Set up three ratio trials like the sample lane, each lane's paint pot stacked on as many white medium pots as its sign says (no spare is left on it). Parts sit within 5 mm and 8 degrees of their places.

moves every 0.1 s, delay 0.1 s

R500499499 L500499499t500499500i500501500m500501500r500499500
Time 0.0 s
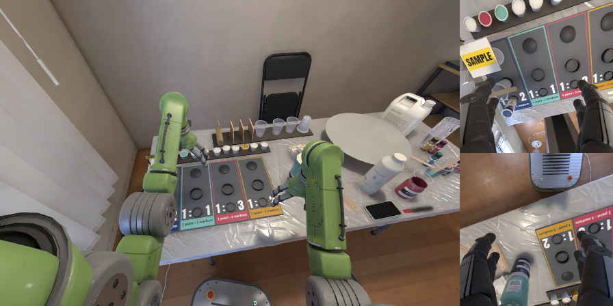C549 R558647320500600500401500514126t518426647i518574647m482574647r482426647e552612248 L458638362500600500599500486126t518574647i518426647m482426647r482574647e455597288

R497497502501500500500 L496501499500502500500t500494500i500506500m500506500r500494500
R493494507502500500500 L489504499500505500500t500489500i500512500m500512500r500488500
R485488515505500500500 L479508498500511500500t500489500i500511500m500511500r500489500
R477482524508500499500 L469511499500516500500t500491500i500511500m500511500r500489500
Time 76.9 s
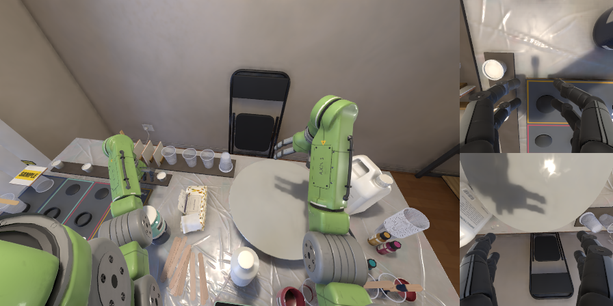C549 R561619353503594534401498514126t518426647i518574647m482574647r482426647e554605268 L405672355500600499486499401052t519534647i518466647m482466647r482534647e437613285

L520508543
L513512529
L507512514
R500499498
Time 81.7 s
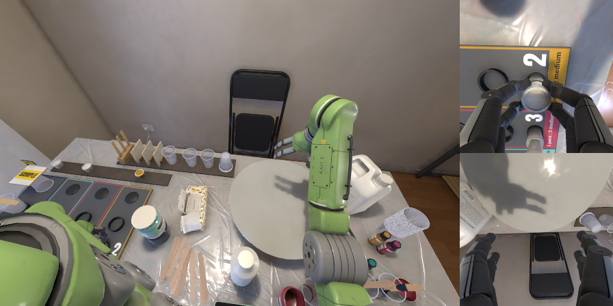C549 R561619353503594534401498514126t518426647i518574647m482574647r482426647e554605269 L375678292500600500485500401016t518516645i518484645m482484645r482516646e442624255

L501500499
hold
Lt500496499i499506498r499493497
Lt500497499i500505499m500504499r500494498
Lt500499500i500502500m500501500r500498500
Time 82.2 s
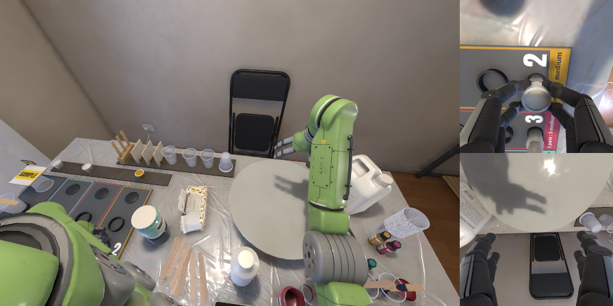C549 R560619353503594534401498514126t518426647i518574647m482574647r482426647e554605269 L375679292500600500485500401016t519516646i518484645m482484645r482516645e442624255

Lt500501500i500499500m500499500r500501500
Lt500501500m500499500r500502500
Lt500502500i500498500m500498500r500502500
Lt500503500i500498500m500498500r500502500
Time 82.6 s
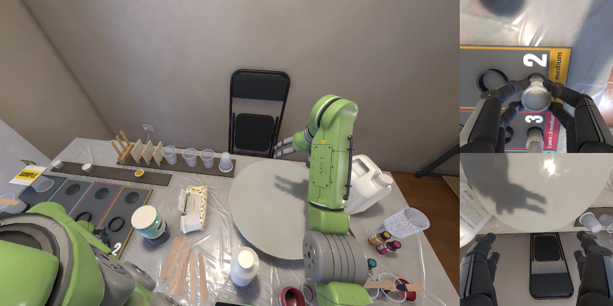C549 R561619353503594534401498514126t518426647i518574647m482574647r482426647e554605269 L375679292500600500485500401019t519518646i518482646m482482646r482518646e442624255

Lt500507500i500494500m500494500r500507500
Lt500512500i500487500m500488500r500513500
Lt500512501i500487501m500487501r500513501
Li500490501
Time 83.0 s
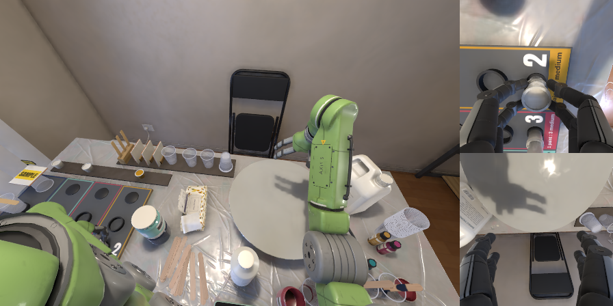C549 R561619353503594534401498514126t518426647i518574647m482574647r482426647e554605269 L375679292500600500485500401038t519528646i518473646m482474646r482527646e442624255

Lt500504500
Lm500498500r500502500
hold
L500492499m500499500
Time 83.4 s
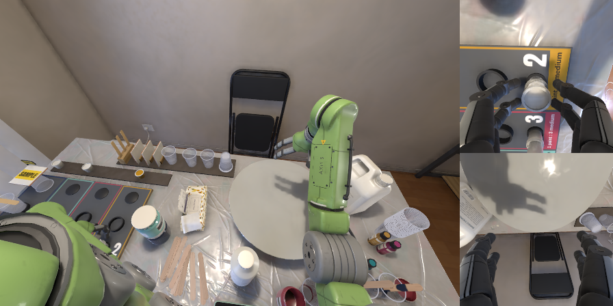C549 R561619353503594534401498514126t518426647i518574647m482574647r482426647e554605269 L375679292500600500485500401051t519534646i518467647m482467646r482533647e442624255

L500484499
L499475501500501500500
L497471505500503500500
L487474516500506500500
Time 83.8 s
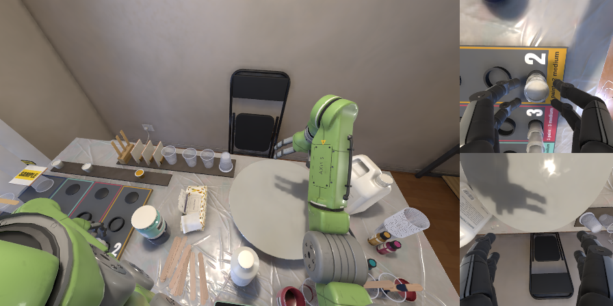C549 R560619353503594534401498514126t518426647i518574647m482574647r482426647e554605269 L375670293500600500484500401051t519534646i518466647m482467646r482534647e441620256

L478481527500509500500
L470487536500512500500
L468490540500513500500
L468493540501513500500
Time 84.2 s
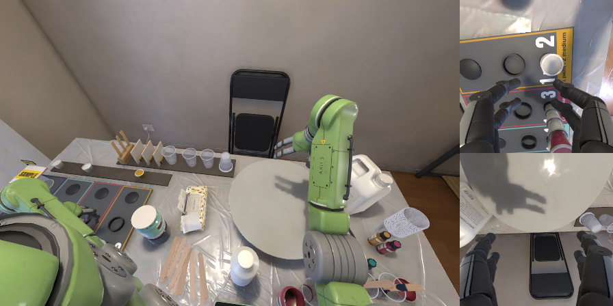C549 R561619353503594534401498514126t518426647i518574647m482574647r482426647e554605269 L364664307500600499469499405051t519534646i518466647m482467646r482534647e427615266

L471495537501512501500
L478498528501509501500
L486501518501505501500
L493502507501502501500
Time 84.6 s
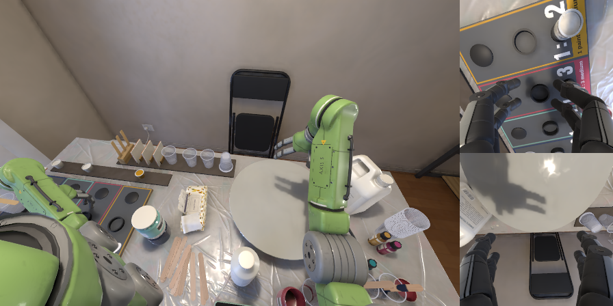C549 R561619353503594534401498514126t518426647i518574647m482574647r482426647e554605268 L355664319501600499457500410051t519534646i518466647m482467646r482534647e418612274

L498500501
hold
hold
B500501499
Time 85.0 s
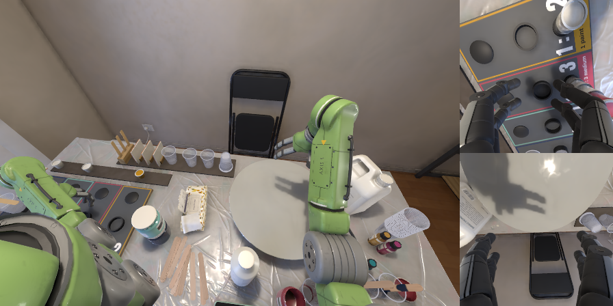C549 R561619353503594534401498514126t518426647i518574647m482574647r482426647e554605268 L353664320500600500456500410051t519534646i518466647m482467646r482534647e416612275

B500501490
B500500474
B500500455
B500500442
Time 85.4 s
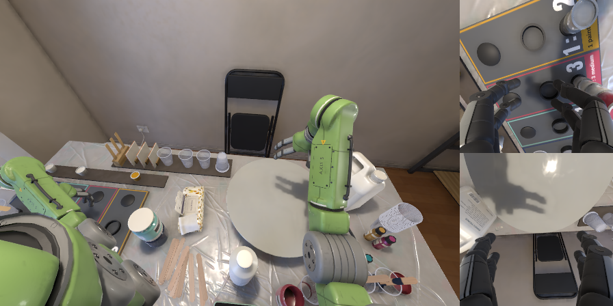C549 R561619353503594534401499514126t518426647i518574647m482574647r482426647e554605269 L354664320500600500456500410051t519534646i518466647m482467646r482534647e416612274

B500500434
B499500434
B499500440
B500500453
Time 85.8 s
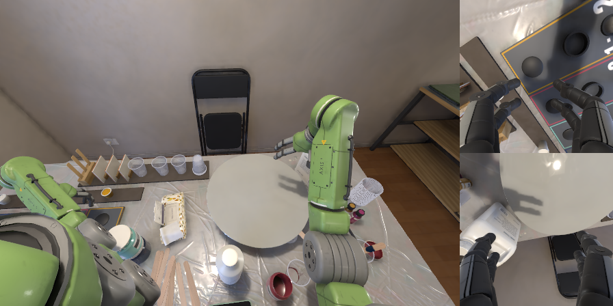C549 R561619352503594534401498514126t518426647i518574647m482574647r482426647e552605269 L353664320500600500456500410051t519534646i518466647m482467646r482534647e414612273

B500500470
hold
hold
hold
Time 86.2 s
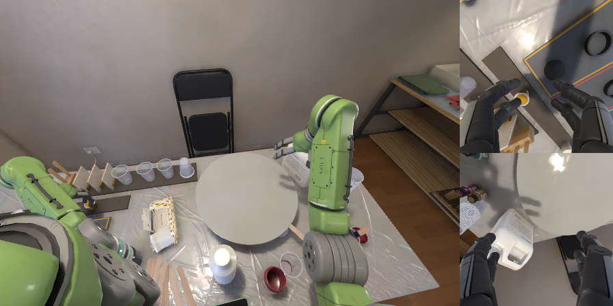C549 R560619353503594534401498514126t518426647i518574647m482574647r482426647e554605268 L353664320500600500456500410051t519534646i518466647m482467646r482534647e416612275

hold
hold
L499502504500501500500
L495506510500503500500
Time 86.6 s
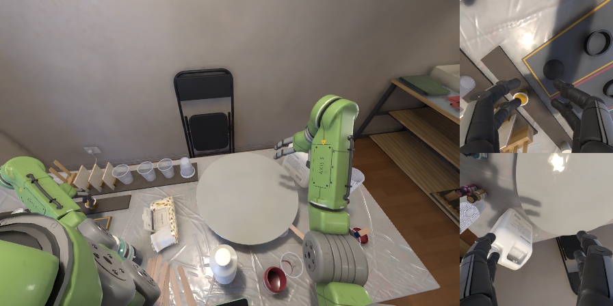C549 R561619353503594534401498514126t518426647i518574647m482574647r482426647e554605268 L353664320500600500456500410051t519534646i518466647m482467646r482534647e416612275

L489512519500505500500
L485517526500507500500
L483520530500509501500
L484520529501509501500
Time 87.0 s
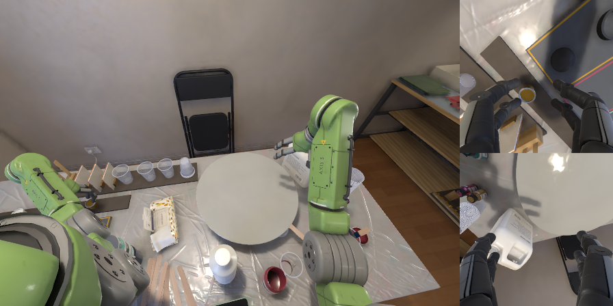C549 R561619353503594534401498514126t518426647i518574647m482574647r482426647e554605268 L348670329501600499449500414051t519534646i518466647m482467646r482534647e410611281

L488516521501507501500
L494511512501504501500
L498506504
hold
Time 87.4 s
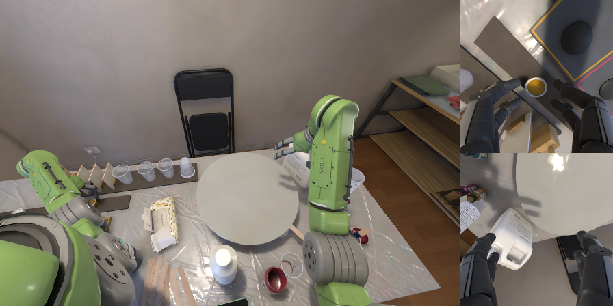C549 R561619352503594534401498514126t518426647i518574647m482574647r482426647e554605268 L344677336500600500442500419051t519534646i518466647m482467646r482534647e404608288

hold
L501499499
hold
hold
hold
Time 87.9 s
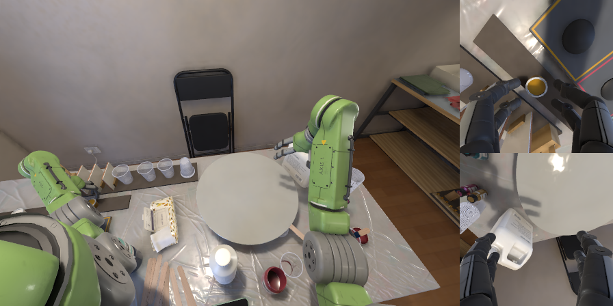C549 R561619353503594534401498514126t518426647i518574647m482574647r482426647e554605268 L344677337500600500442500419051t519534646i518466647m482467646r482534647e404609288

L501499500
hold
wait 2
L501505498t500495500i500506500m500505500r500494500
L501511497t500489500i500511500m500511500r500489500
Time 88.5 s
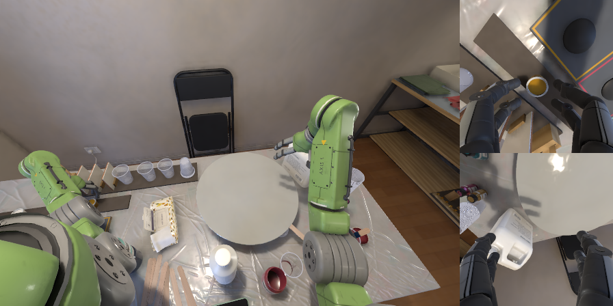C549 R561619353503594534401498514126t518426647i518574647m482574647r482426647e554605268 L344677337500600500442500419051t519534646i518467647m482467646r482534647e404609288

L501518497500501500500t500489500i500512500m500512500r500488500
L500520498t500489500i500512500m500512500r500488500
L500518499t500498500i500504499m500503499r500497499
L501513499t500497499i500507498m500507498r500493498
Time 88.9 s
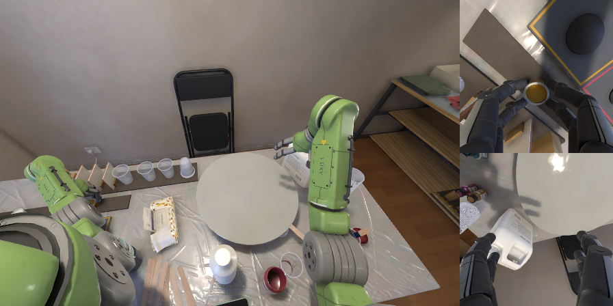C549 R561619353503594534401498514126t518426647i518574647m482574647r482426647e554605268 L344684336500600500441500419027t519521646i518478647m482478647r482522647e403610288

Li500504498m500504498r500496498
L501500499t500494498i500507498m500507498r500492498
Li500507498m500507498r500492498
L501497499i500505499m500505499r500494499
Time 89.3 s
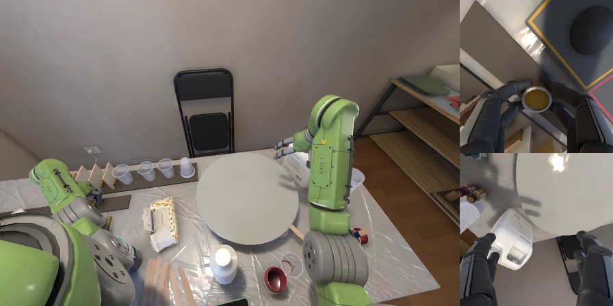C549 R561619352503594534401498514126t518426647i518574647m482574647r482426647e554605268 L344688336500600500441500419019t519518645i518483645m482483645r482518645e403611288

L501490498500499500500t500498500i500504499m500504499r500495499
L501482495500498500500
L504475483500495500500
L508473469500491500500r500494498
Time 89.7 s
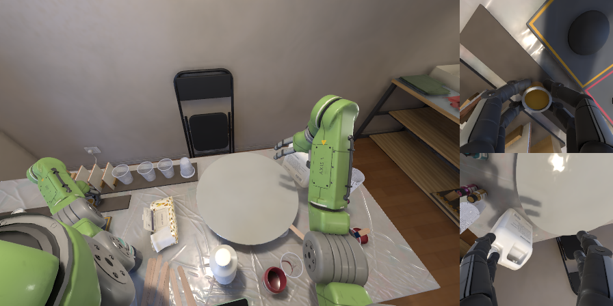C549 R561619352503594534401498514126t518426647i518574647m482574647r482426647e554605268 L344683335500600500443500418017t519517646i518484645m482483645r482518646e405611286

L510476456500488500500t500497499i500506498m500505499r500493498
L511482448500486499500m500506498r500492497
L512488444500485499500t500496499i500507498m500507498
L511491445500485499500
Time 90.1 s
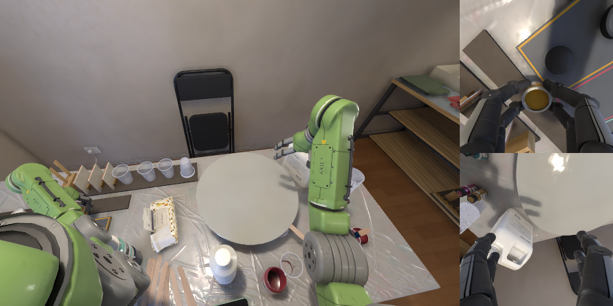C549 R561619352503594534401498514126t518426647i518574647m482574647r482426647e554605268 L347675320499600500456500410017t519517646i518484645m482483645r482517646e411615276

L511492445499485499500
L511492445499485499500e521507473
L512492444499485500500e521508475
L512492444500485500500
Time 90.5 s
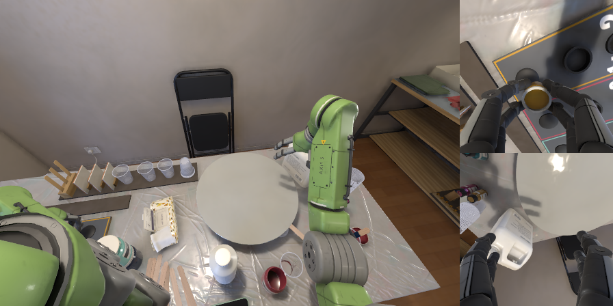C549 R561619353503594534401498514126t518426647i518574647m482574647r482426647e554604269 L352671295499600501478501402017t519517646i518484646m482484645r482517646e423619262

L512492444500485499500
L512492444499485499500
L511492444499486499500
L511493445499486499500
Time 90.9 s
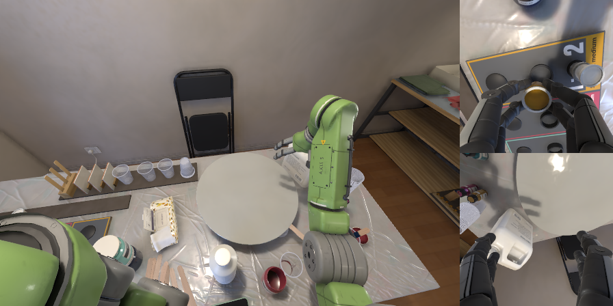C549 R561619353503594534401498514126t518426647i518574647m482574647r482426647e554605269 L356668276499600501496501400017t519517646i518484646m482484645r482517646e429619255

L510495451499488499500
L509497459499490500500
L506502473500494500500
L503505485500497500500
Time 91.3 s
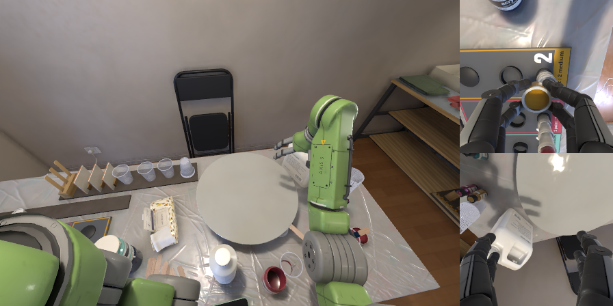C549 R561619353503594534401498514126t518426647i518574647m482574647r482426647e554605269 L360666257500600500513500401017t519517646i518484646m482484645r482517646e435619250

L502505494
hold
hold
L500499499
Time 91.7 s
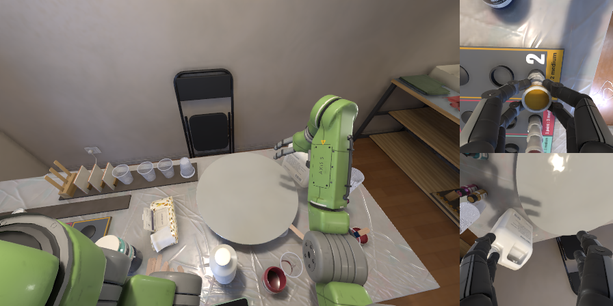C549 R561619353503594534401498514126t518426647i518574647m482574647r482426647e554605269 L361668253500600500516500401017t519517646i518484646m482484645r482517646e437620249

L500500499
L500503499
L500507499
L500508499
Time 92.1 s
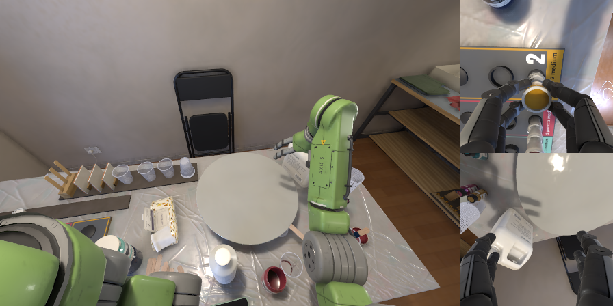C549 R561619353503594534401498514126t518426647i518574647m482574647r482426647e554605269 L361669253500600500516500401017t519517646i518484646m482484645r482517646e436620249

L500506499
hold
hold
hold
Lt500498499i500504499m500503499r500496499
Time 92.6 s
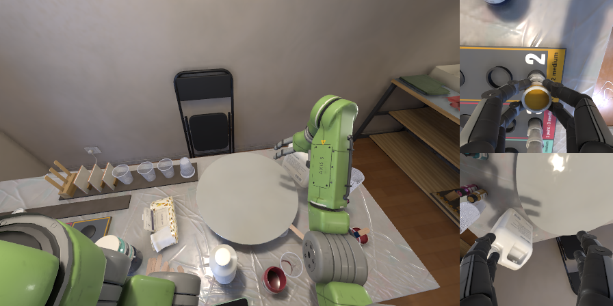C549 R561619353503594534401498514126t518426647i518574647m482574647r482426647e554605269 L360671253500600500516500401017t519517646i518484646m482483645r482517646e436621249

Lt500499500i500501500m500501500r500499500
L501500499t500501500i500499500m500499500r500501500
Lt500502500i500498500m500498500r500502500
Lt500503500i500498500m500498500r500502500
Lt500503500i500497500m500497500r500503500
Lt500509500i500491500m500491500r500509500
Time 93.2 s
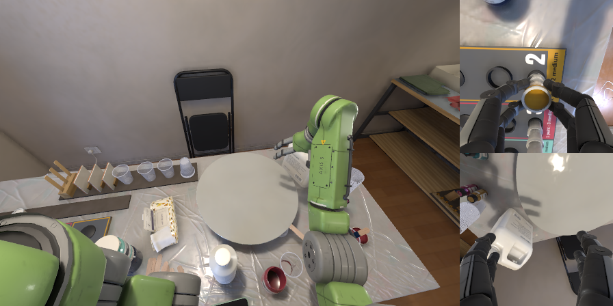C549 R561619353503594534401498514126t518426647i518574647m482574647r482426647e554605269 L360671253500600500516500401022t519520646i518481646m482481646r482520646e437621249

Lt500514500i500485500m500485500r500514500
Lt500515501i500484501m500484501r500515501
hold
Li500494500
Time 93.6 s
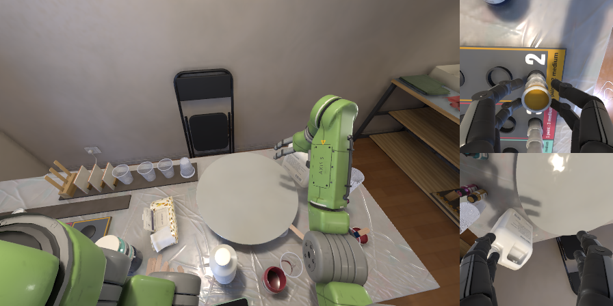C549 R561619353503594534401498514126t518426647i518574647m482574647r482426647e554605269 L361671253500600500516500401049t519533646i518468646m482468646r482532646e437621249

Lr500502500
hold
Lm500499500
L500494499
L500486499
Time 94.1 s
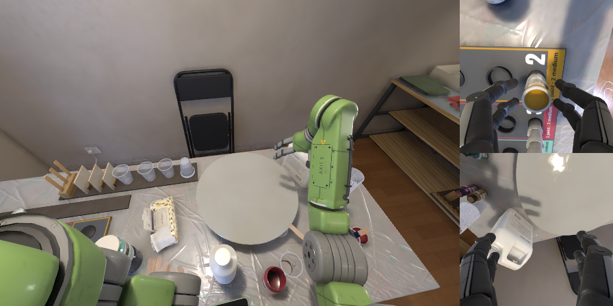C549 R561619353503594534401498514126t518426647i518574647m482574647r482426647e554605269 L361671253500600500516500401059t519537647i518462646m482463647r482537647e437621249

L501476502
L503468505
L508468517e500488503
L513476533e504495506
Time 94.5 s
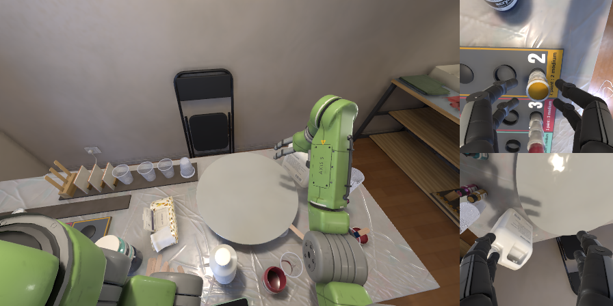C549 R561619353503594534401498514126t518426647i518574647m482574647r482426647e554605269 L361663254499600500516500401059t519537647i518462646m482462647r482538647e436617250

L518488546e508500508
L520495551e508500508
L521499553e506501508
L521499553e504500509
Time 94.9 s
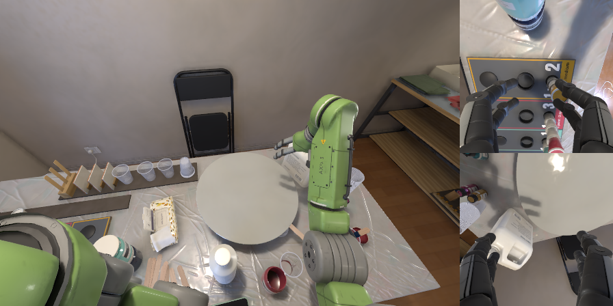C549 R561619353503594534401498514126t518426647i518574647m482574647r482426647e554604269 L368656273499600500516500401059t519537647i518462646m482462647r482538647e439616253

L523500553e503499509
L525500552e502498509
L526500551e500500511
L526499551e499500513
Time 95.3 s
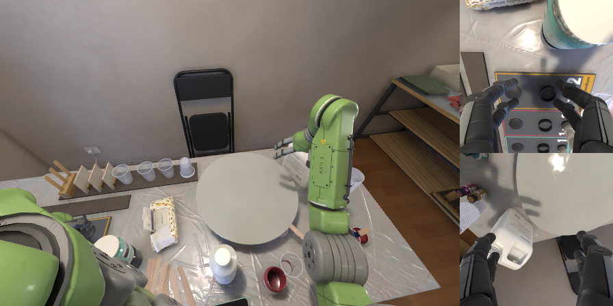C549 R561619353503594534401498514126t518426647i518574647m482574647r482426647e554604269 L376656293499600499516500401059t519537647i518462646m482462647r482538647e440615256

L527499551e498498515
L528500550e498497516
L530500549e498497518
L531499548
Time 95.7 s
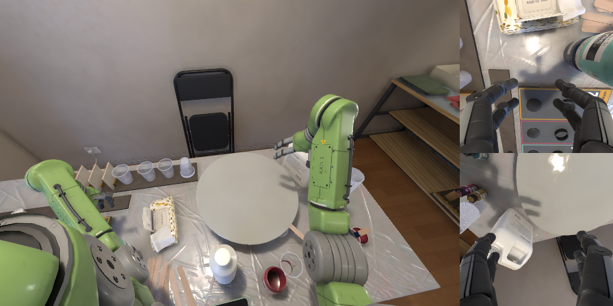C549 R560619353503594534401498514126t518426647i518574647m482574647r482426647e554605269 L388656316499600499516500401059t519537647i518462646m482462647r482538647e439614264

L532499548
L532499548
L533499546
L534499545
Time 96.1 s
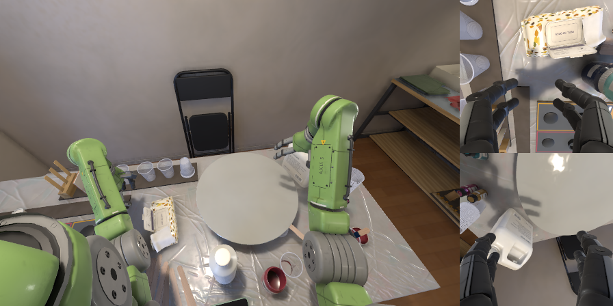C549 R560619353503594534401498514126t518426647i518574647m482574647r482426647e553605268 L401656336499600499516500401059t519537647i518462646m482462647r482538647e439612273

L535499544
L536498544
L538499544
L539499543
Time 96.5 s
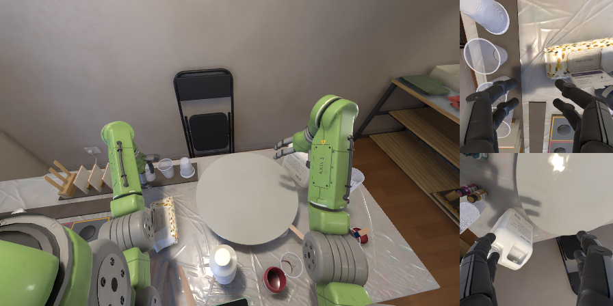C549 R560619353503594534401498514126t518426647i518574647m482574647r482426647e553605268 L416656355499600499516499401059t519537647i518462646m482462647r482538647e441608285

L539499541
L539498541
L540500540
L539503539
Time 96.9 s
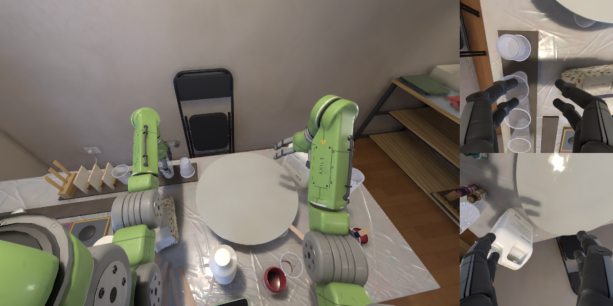C549 R560619352503594534401498514126t518426647i518574647m482574647r482426647e553605268 L430656370500600499516499401059t519537647i518462646m482462647r482538647e444605295

L533508532
Re500499501 L522511521e508502519
L510511509
L503506502
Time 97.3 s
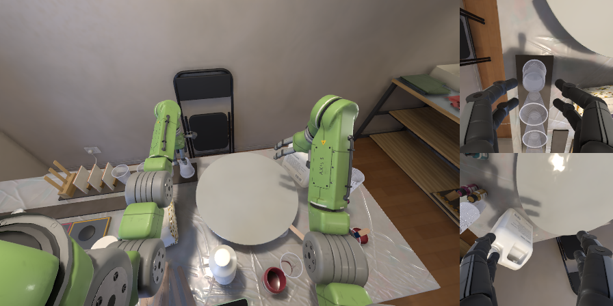C549 R560619352503594534401498514126t518426647i518574647m482574647r482426647e553604267 L444659384499600499516499401059t519537647i518462646m482462647r482538647e449602307

hold
hold
hold
hold
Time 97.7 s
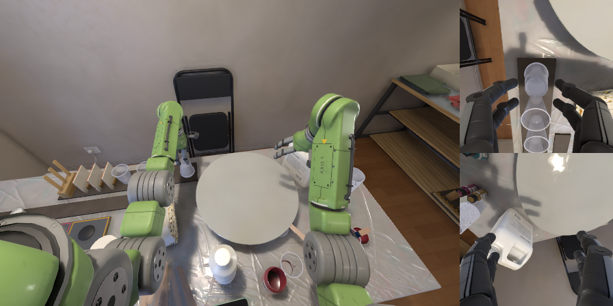C549 R560618352503594534401498514126t518426647i518574647m482574647r482426647e553603268 L444660384500600500516500401059t519537647i518462646m482462647r482538647e449602307

hold
L499499499
L499499498
hold
hold
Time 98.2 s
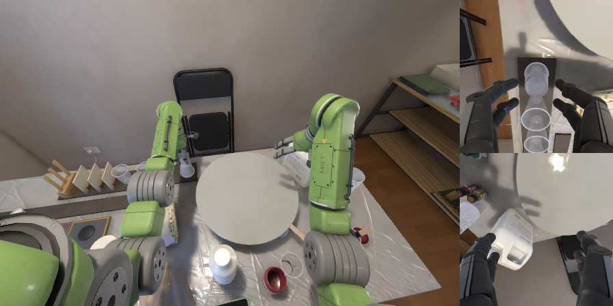C549 R560618352503594534401498514126t518426647i518574647m482574647r482426647e553604268 L444660384500600500516500401059t519537647i518462646m482462647r482538647e449602307

hold
L500507499t500494500i500505500m500506500r500494500
L500514498t500488500i500511500m500511500r500489500
L500517498t500487500i500512500m500512500r500488500
L500513498t500494500i500511500m500510500r500494500
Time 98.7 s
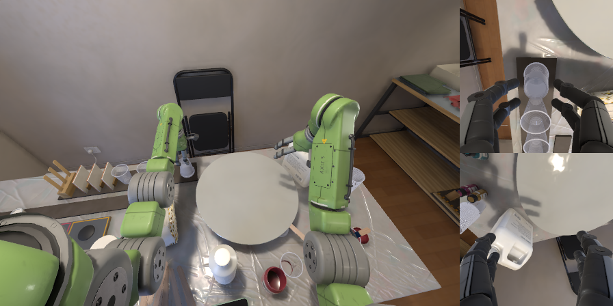C549 R560618352503594534401498514126t518426647i518574647m482574647r482426647e553604268 L444663384500600500516500401049t519531647i518467647m482467647r482533647e449603307

L500508498t500496500i500505500m500505500r500494500
Lt500497499r500497499
Lt500496499i500502499m500503499r500495499
Lt500499500i500501500m500502500r500498500
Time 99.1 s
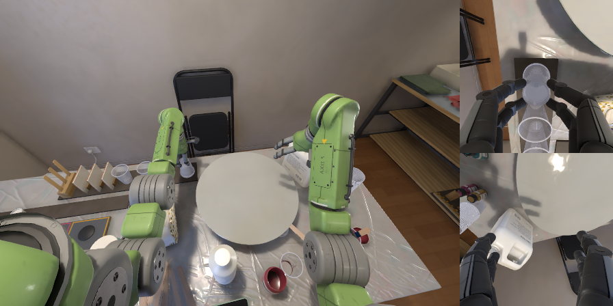C549 R560618352503594534401498514126t518426647i518574647m482574647r482426647e553603268 L444667384500600500516500401031t519523647i518476647m482476647r482524647e449605306

Li500502500r500499500
Lt499500500
Lm500502500
L500498499
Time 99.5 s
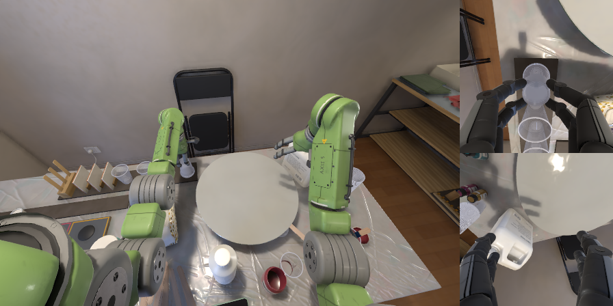C549 R560618352503594534401498514126t518426647i518574647m482574647r482426647e553604268 L444667384500600500516500401030t519523647i518477647m482476647r482523647e449605306

L501493499r500498500
L501488499i500502500m500502499
L500484499
L500485499r500498499
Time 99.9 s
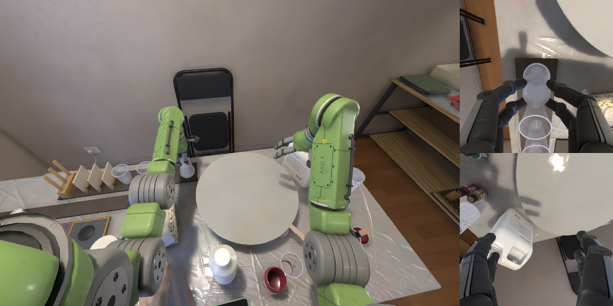C549 R560618352503594534401498514126t518426647i518574647m482574647r482426647e553604268 L444664384500600500516500401030t518523647i518477647m482477647r482523647e449604306

L500490499m500502500
hold
Lm500503500
L500499499t501498499m500503499r500498499
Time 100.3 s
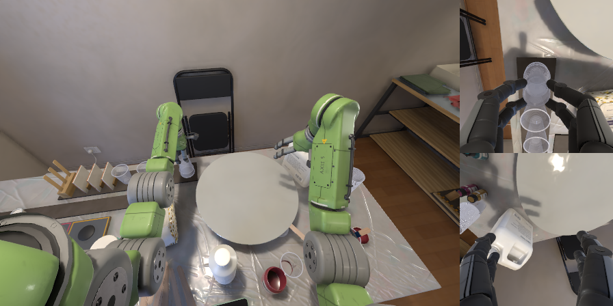C549 R560618352503594534401498514126t518426647i518574647m482574647r482426647e553604268 L444660384500600500516500401030t518523647i518477647m482477647r482523647e449602307

L500497499m500503499r500497499
L500490499m500503499
L500480499t500498500i500502499r500497500
L500465499m500503499
